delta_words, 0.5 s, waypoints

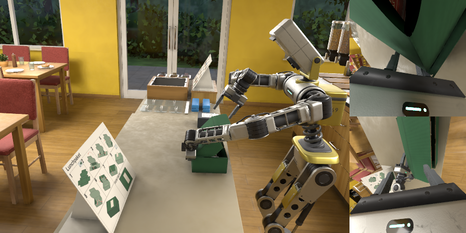R 248 472 1382, -51 86 2, 86 51 -3, 80. L 95 698 1359, 2 74 67, -3 67 -74, 40. Base. Camera 762, 1 34 94, 100 -3 0

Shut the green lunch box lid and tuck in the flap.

R right 1 down 67 tipright 4 L right 0 B500500500
